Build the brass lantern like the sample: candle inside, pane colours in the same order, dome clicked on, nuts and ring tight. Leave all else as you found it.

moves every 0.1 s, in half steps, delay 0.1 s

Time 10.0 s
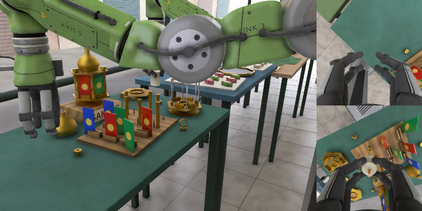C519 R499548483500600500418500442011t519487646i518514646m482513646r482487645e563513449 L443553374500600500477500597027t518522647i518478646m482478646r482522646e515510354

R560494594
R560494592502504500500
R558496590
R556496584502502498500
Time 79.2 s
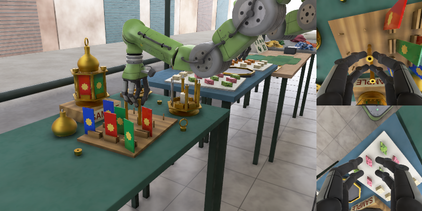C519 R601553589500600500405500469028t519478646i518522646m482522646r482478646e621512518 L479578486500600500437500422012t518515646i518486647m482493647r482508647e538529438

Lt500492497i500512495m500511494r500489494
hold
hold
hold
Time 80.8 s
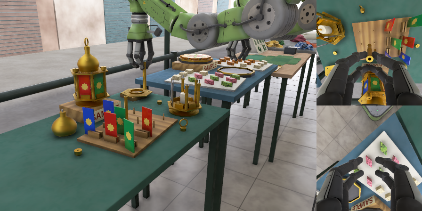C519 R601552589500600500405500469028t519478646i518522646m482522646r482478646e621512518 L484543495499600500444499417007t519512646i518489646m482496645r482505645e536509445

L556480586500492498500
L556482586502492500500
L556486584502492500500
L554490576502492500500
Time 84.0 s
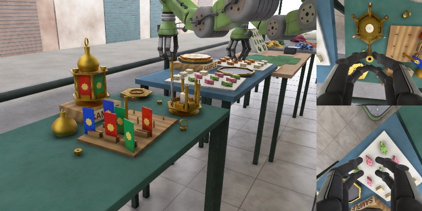C519 R601553589500600500405500469028t519478646i518522646m482522646r482478646e621512518 L510544536500600500454500411007t519512646i518489646m482496645r482505645e543505470

L500508496
hold
hold
hold
L502522496
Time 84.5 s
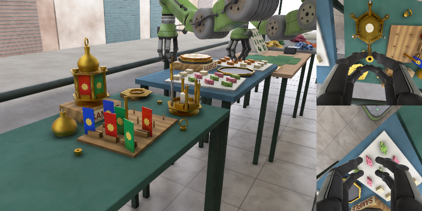C519 R601553589500600500405500469028t519478646i518522646m482522646r482478646e621512518 L510546537500600500454500411007t519512646i518489646m482496645r482505645e543506470

L502550496
L502572496
L502576498
L504572496
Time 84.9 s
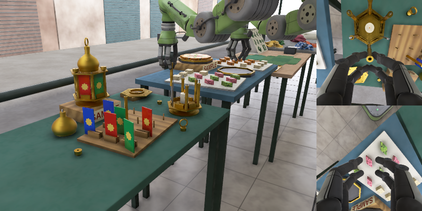C519 R601553589500600500405500469028t519478646i518522646m482522646r482478646e621512518 L510555537500600500454500411007t519512646i518489646m482496645r482505645e543510469

L502562496
L502546496
L502532496
L502516496
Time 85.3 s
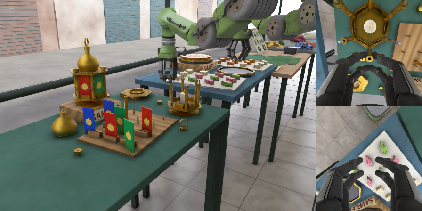C519 R601553589500600500405500469028t519478646i518522646m482522646r482478646e621512518 L510569537500600500454500411007t519512646i518489646m482496645r482505645e544513467

L500504496
hold
hold
L500500496t500482491i500525487m500524485r500476486
Lt500494497i500509496m500509496r500491496
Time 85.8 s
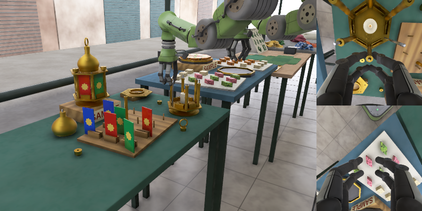C519 R601553589500600500405500469028t519478646i518522646m482522646r482478646e621512518 L510571537500600500454500411007t519512646i518489646m482496645r482505645e544514467

L500500496t500501500i500499500m500499500r500501500
L500500496t500501500i500499500m500499500r500501500
L502500496t500502500i500499500m500499500r500501500
L502500496t500502500i500499500m500498500r500502500
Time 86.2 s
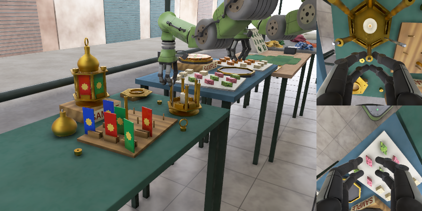C519 R601553589500600500405500469028t519478646i518522646m482522646r482478646e621512518 L510572536500600500454500411011t519514646i518486647m482493646r482507646e544514467

Lt500506500i500495500m500493500r500507500
L500498498t500509500i500491499m500486500r500513500
L500494498t500506501i500493500
L500488498i500496500
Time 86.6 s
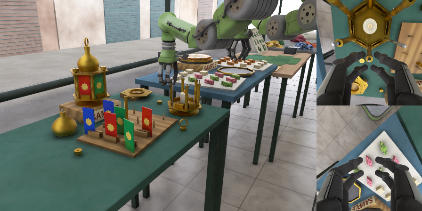C519 R601553589500600500405500469028t519478646i518522646m482522646r482478646e621512518 L510572536500600500454500411021t519519646i518482646m482487646r482513646e544514467

L502470496r500504500
L500448494r500502501
L490428486500494500500
L476422474500488500500m500499500
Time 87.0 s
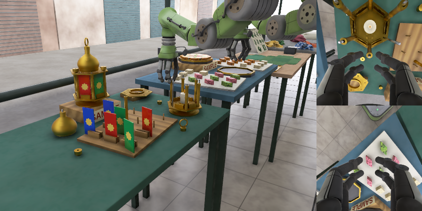C519 R601553589500600500405500469028t519478646i518522646m482522646r482478646e621512518 L510566536500600500454500411028t519522647i518478646m482479646r482521646e544513467

L454448452500482498500
L432484430498478498500
L420504420498476500500
L420508420498476500500
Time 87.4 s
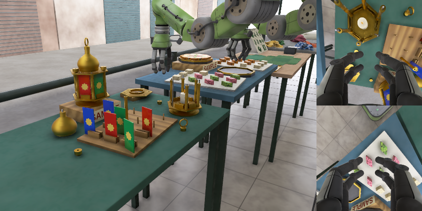C519 R601553589500600500405500469028t519478646i518522646m482522646r482478646e621512518 L501556527500600501465500406028t519522647i518478646m482478646r482522647e540513463

L422510420500478500500
L424508420500478500500
L424510420498476500500
L424508422498476500500
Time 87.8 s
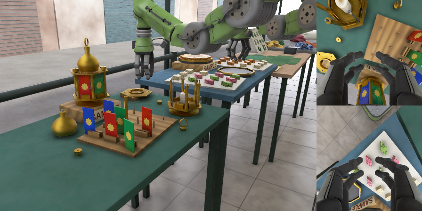C519 R601553589500600500405500469028t519478646i518522646m482522646r482478646e621512518 L484558511500600500481500402028t519522647i518478646m482478646r482522647e533516454

L430508428500480500500
L438510436500482502500
L452520450500486502500
L468530464500490500500
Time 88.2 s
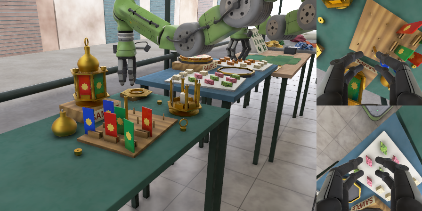C519 R601553589500600500405500469028t519478646i518522646m482522646r482478646e621512518 L469560496500600500497500400028t519522647i518478646m482478646r482522647e526516448

L484530478
L494526490
L498518496
L500508498
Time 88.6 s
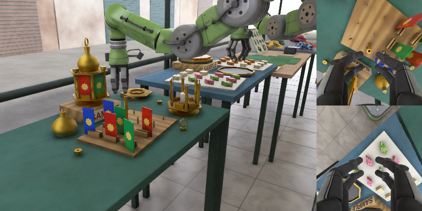C519 R601553589500600500405500469028t519478646i518522646m482522646r482478646e621512518 L464567491501600500501500400028t519522647i518478646m482478646r482522647e525518445

L502502496
hold
hold
hold
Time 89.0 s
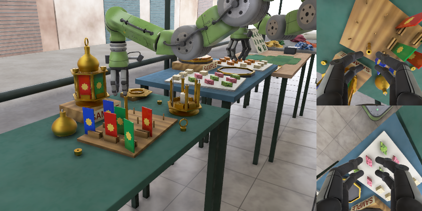C519 R601553589500600500405500469028t519478646i518522646m482522646r482478646e621512518 L464568491500600500501500400028t519522647i518478646m482478646r482522647e525518445

hold
hold
L502500500
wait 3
L500518500t500499499i500501500m500501500r500499499
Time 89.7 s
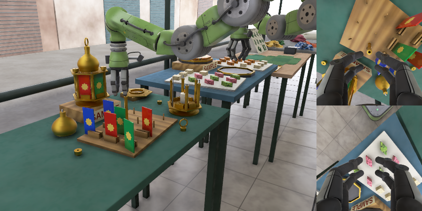C519 R601553589500600500405500469028t519478646i518522646m482522646r482478646e621512518 L464568491500600500501500400028t519522647i518478646m482478646r482522647e525518445

L500536500t500492498i500509498m500509498r500490497
L502538498t500497500i500502500m500501500r500497500
L502530498t500496499i500505499m500505499r500494499
L500520498t500488496i500517494m500517494r500483494
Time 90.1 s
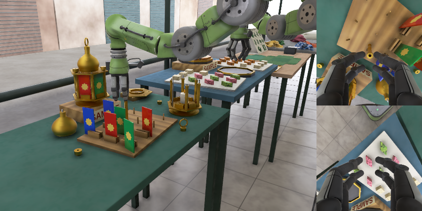C519 R601553589500600500405500469028t519478646i518522646m482522646r482478646e621512518 L464575491501600500501500400019t519518646i518483646m482482646r482517646e525519445

L502512498t500501501i500499501m500500501r500502501
Lm500496502
L502502496t500506502i500493503
Lt500503500i500496501r500505501
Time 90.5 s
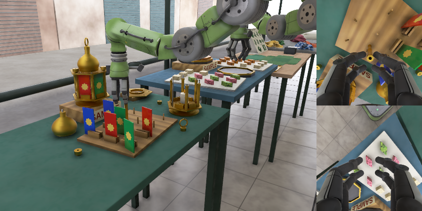C519 R601553589500600500405500469028t519478646i518522646m482522646r482478646e621512518 L464577491501600500501500400018t519517647i518484646m482485646r482516646e526519445

Lt500501500i500499500
Lt500499500
hold
hold
